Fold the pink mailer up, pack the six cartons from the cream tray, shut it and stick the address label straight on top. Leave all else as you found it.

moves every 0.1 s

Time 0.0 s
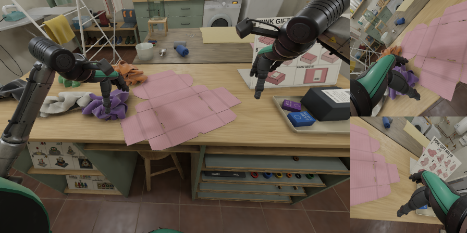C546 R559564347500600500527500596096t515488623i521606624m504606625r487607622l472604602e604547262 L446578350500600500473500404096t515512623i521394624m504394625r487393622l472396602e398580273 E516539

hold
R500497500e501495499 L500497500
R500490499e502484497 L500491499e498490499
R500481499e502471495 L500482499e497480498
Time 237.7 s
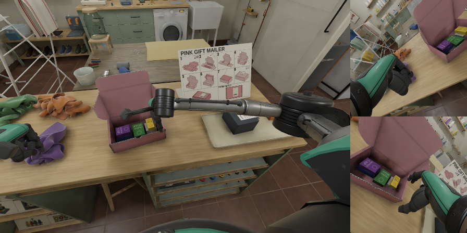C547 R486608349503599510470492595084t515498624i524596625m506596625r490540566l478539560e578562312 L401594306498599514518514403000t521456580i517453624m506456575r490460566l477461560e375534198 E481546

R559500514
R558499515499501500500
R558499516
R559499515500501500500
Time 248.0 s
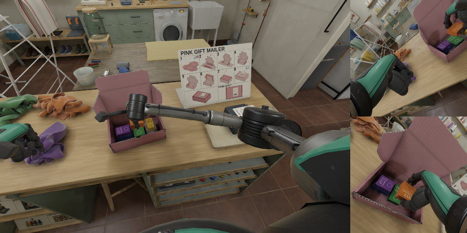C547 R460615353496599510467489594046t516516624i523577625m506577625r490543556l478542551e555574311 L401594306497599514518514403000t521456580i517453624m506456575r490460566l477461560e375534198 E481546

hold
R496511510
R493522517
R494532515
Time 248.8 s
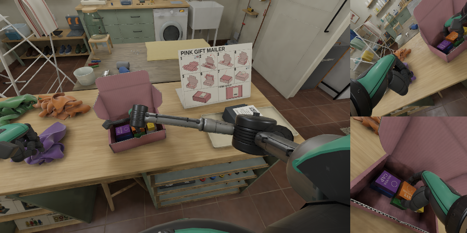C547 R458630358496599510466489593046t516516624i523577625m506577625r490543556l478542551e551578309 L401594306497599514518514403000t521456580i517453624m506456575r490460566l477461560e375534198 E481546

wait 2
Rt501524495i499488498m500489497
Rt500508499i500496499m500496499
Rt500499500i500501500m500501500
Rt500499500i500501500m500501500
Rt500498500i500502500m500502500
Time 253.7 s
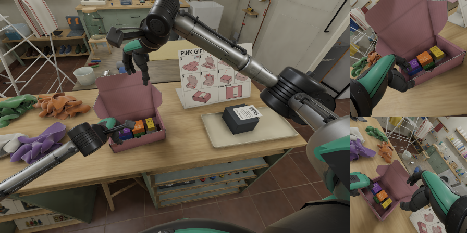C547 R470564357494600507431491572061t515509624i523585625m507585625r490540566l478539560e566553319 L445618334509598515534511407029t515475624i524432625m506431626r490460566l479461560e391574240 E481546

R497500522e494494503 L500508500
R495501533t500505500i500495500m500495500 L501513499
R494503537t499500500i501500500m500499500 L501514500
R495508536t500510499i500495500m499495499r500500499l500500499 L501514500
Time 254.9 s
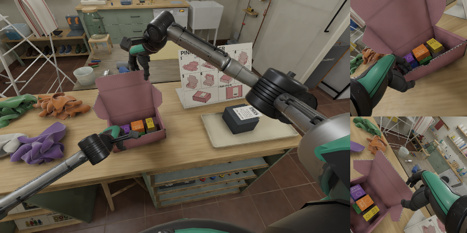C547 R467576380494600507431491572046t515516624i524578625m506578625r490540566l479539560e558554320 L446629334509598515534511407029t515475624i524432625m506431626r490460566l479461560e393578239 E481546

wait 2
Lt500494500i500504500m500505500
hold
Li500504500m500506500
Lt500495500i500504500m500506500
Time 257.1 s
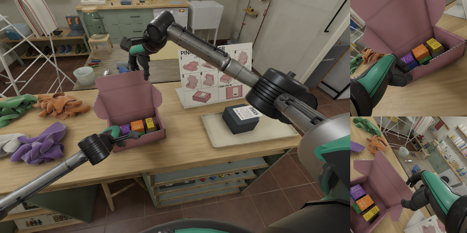C547 R467576380494600507431491572046t515516624i524578625m506578625r490540566l479539560e558554320 L446630334509598515534511406000t514458624i520447625m505447625r490460561l479460555e393578239 E481546

hold
R501500498 Lr500499497l500499498
R505500487501500501500 L500499500
R510500476502500502500
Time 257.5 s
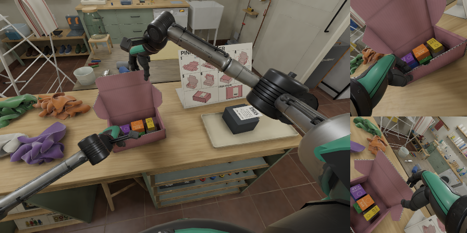C547 R467576379494600507431490572046t515516624i524578625m506578625r490540566l479539560e560554320 L446630334509598515534511406000t515458624i522447625m506447625r490459558l478460553e394578239 E481546

R513501468502500502500 Li497518491r500499499l500499498
R513503467502499503500
R513506467503499503500e530507489
R512509468504500504500e530506488 Lt503462478i494516492r500499499
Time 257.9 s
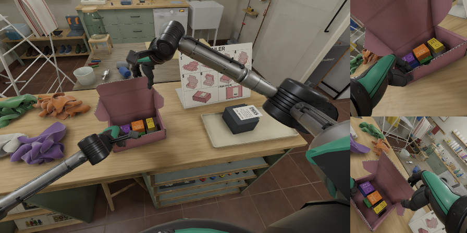C547 R472577366489599511431485571047t515516624i523578625m506578625r490540566l479539560e571558316 L446630334509598515534511407000t516459624i526448625m507448625r490458557l478459551e393578239 E481546

R512512468505500505500
R512515469506500507500
R511519472508500509500i500498500
R510523476511500511500
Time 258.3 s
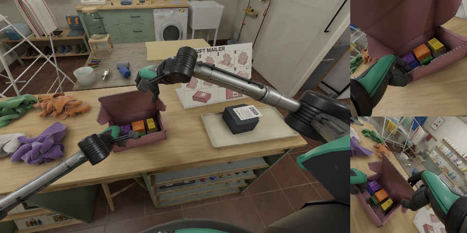C547 R476583355480596521434471569048t515516624i524580625m506578625r490540566l479539560e584562309 L446630334510598515534511406000t515459624i524447625m507447626r490458556l478459551e393578239 E481546

R508530481512499512500i500496500
R506536486512499512500i501494500
R502540494512500512500i500492500
R499540501512500512500i500492500
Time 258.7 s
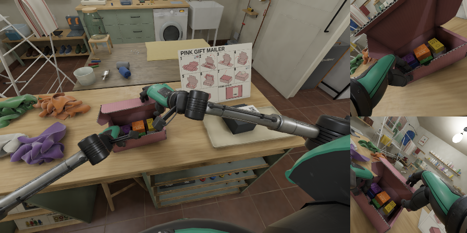C547 R478593350464585537441448561049t515516624i524579626m506580625r490540566l479539560e593571297 L446630334509598515534511406000t515459624i524447625m507447626r490458556l478459551e393578239 E481546

R496538509511500511500m500497501
R495533513508500508500i500501500m501496501
R497510511500500500500i500503500m501495501
R502482507493500493500
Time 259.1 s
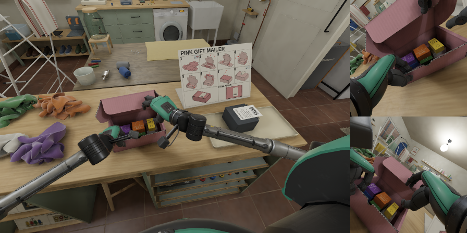C547 R476603353455577546446436555046t515516624i524576625m507577625r490540566l479539560e592580289 L446629334509598515534511406000t515459624i524447625m507447626r490458556l478459551e393578239 E481546

R505461508489500489500i500502500m500499501
R505457512488500488500m500501500
R504455518489500488500m499502500
R503458520491500490500
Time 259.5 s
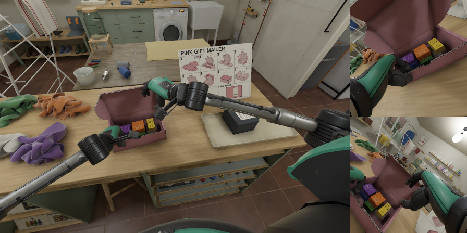C547 R479587357468588534438453563046t515516624i524578625m507576625r490540566l479539560e591565302 L446629334509598515534511407000t515459624i524447625m507447626r490458556l478459551e393578239 E481546

R502473514494500494500m499502500e493479516
R501489506 Lt504463479m498521487r499499500
hold
Rm500501500
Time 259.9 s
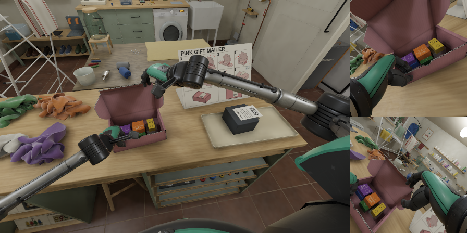C547 R480581361472592529436460565047t515516624i524578625m506578625r490540566l479539560e590560307 L446630334509598515534511406000t515459624i524447625m506447626r490457556l478459551e393578239 E481546

hold
Lt502480492i497508496m499511494
Rm501501500 Lt501500500i500500501m500501500
Lt500501500i500499500m500499500
Lt500501500i501499500m501499500
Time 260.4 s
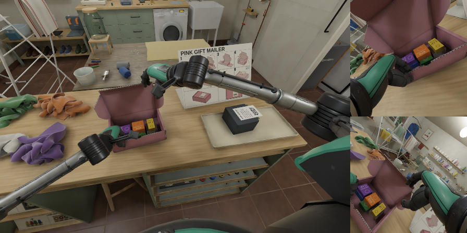C547 R480581361472592529436460566047t515516624i524578625m507578625r490540566l479539560e590560307 L446630334509598515534511407001t515461625i524446626m506445626r489457556l478459551e393578239 E481546

Lt500501499i500498499m500498499
Lt500502499i500497499m500498499
Lt500509499i500491500m500492499r500502503l500501503
Lt500513500i500487500m500488500r500501503
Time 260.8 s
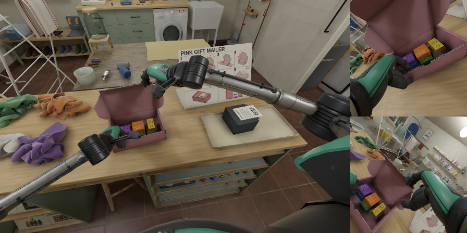C547 R480581361472592529436460566047t515516624i524578625m507578625r490540566l479539560e590560307 L446630334509598515534511407011t515466624i524439625m506440625r490458558l478459552e393578239 E481546

Li500491500r500502506l501502506
Li499495500l501501503
Rm499501500 Lt500501500
Lr500500502l500500502
Lr500500502
hold
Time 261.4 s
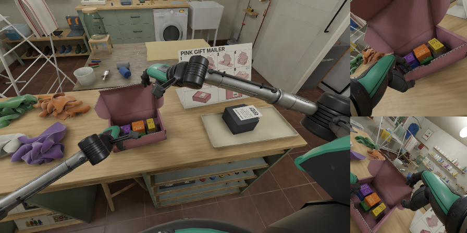C547 R479581361472592529436460565047t515516624i524578625m506578625r490540566l479539560e590560307 L446630334509598515534511407027t515474624i523432625m506432626r490459564l478461558e393578239 E481546

Lr500500502l501500502
Rm501500500
hold
R501499501499499500500 L500496500t500504501i500497501m500497500
R508497505497496500500 L497479499500501500500t500509501i500491501m500491500
R516495511495493499500m499500500 L490460498500503499500t500510500i500491500m500491500e484481499
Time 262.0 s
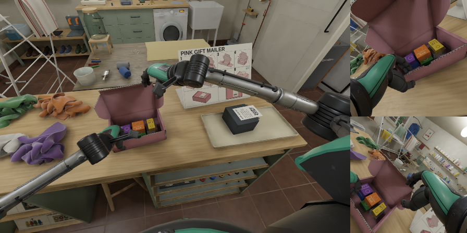C547 R480581361472592527435461565047t515516624i524578625m507578625r490540566l479539560e591559306 L446627333509598515534511406034t515477625i523429626m506429626r490459566l479461559e393577239 E481546

R520495515493492499500 L475455496500509499500e472469487
R518496517493491499500 L461461494500516498500e467461474
R515498518493491499500 L452465496501520497500t500501500e469458469
R512500518493491499500 L451464501501521497500
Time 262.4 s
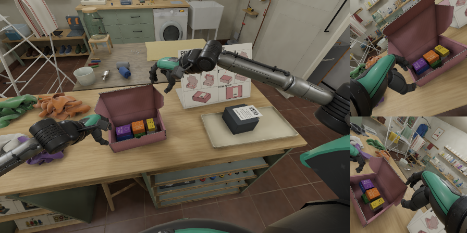C547 R487579367471594515427468560047t515516624i524578625m506578625r490540566l479539560e594553306 L433611332514598513516510402047t515484624i523423625m506423626r490459566l479461559e381564231 E481546

R510504518493491499500 L455466508502521497500
R508505520493491499500 L460467515502521496500
R505508521493491499500 L466470523501521496500
R503510522493491499500 L472473530501521497500
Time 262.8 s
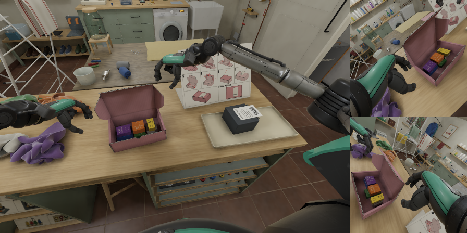C547 R491581374471596502419474553047t515516624i524578625m506578625r490540566l479539560e590553309 L417598337522597509489512401047t515484624i523423625m506423626r490459566l479461559e377553228 E481546

R500513522493491498500 L481479537502521497500
R498515523493491498500 L488485543502521497500
R495517523493492499500 L498491549502520497500
R494518522494492499500 L506496551502519497500
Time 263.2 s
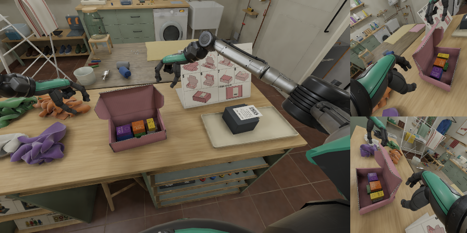C547 R490587383473596489413481545047t515516624i524578625m506578625r490540566l479539560e578555315 L412591353528596504462515409047t515484624i523423625m506423626r490459566l479461559e384555247 E481546

R496513515496495499500 L507500535501512499500
L503500515501505500500
hold
R500498497501500500500 L499499497
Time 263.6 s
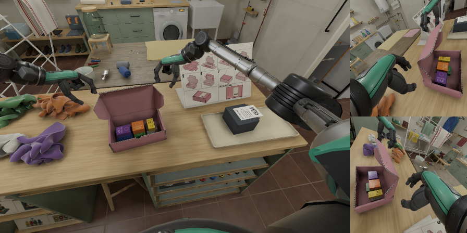C547 R489590386474595484410483541047t515516624i524578625m506578625r490540566l479539560e570555317 L414591362531595502452517414047t515484624i523422625m506422626r490459566l479461559e392555258 E481546

hold
hold
hold
hold
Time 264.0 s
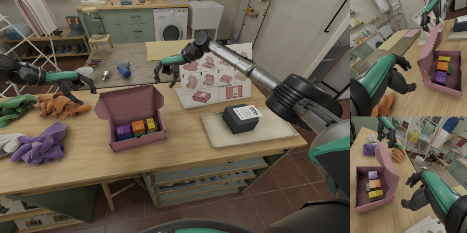C547 R489590386474595484410483541047t515516624i524578625m506578625r490540566l479539560e570556317 L414591362530595502452517414047t515484624i523422625m506422626r490459566l479461559e392555258 E481546

R500499500 L500500501
L500500500
R500499500
L500500500
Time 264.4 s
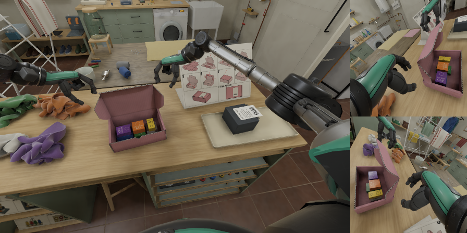C547 R489590387474595484410483541047t515516624i524578625m506578625r490540566l479539560e570555317 L414591362530595502452517414047t515484624i523422625m506422626r490459566l479461559e392555259 E481546

hold
hold
R490507495 L509507502
R481514491 L519514504
